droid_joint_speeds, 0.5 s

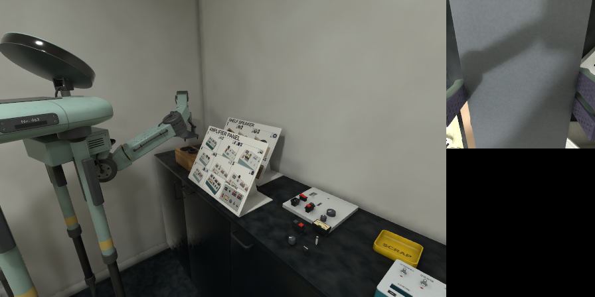R joints 34 112 -82 70 -71 105 -27, 803 39 156, -1 0 -100, 92 -39 -1, 103. Torso joints 600. Base. Camera -205 -878 509, 80 50 -32, 52 -85 -2

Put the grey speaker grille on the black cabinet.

[-0.33, -0.21, -0.21, -0.27, -0.18, -0.19, -0.02, 0.21, 0.000, 0.000, 0.000, 0.000]
